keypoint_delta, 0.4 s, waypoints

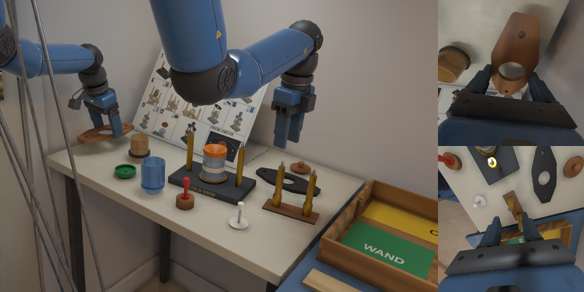R 184 358 876, 0 100 0, 66 0 75, 44. L -287 482 1153, 16 96 21, -78 0 63, 79. Base. Camera 540, 3 40 91, 100 -8 0

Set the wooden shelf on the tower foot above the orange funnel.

R500500500 L515454446525502494482503479 B500500500
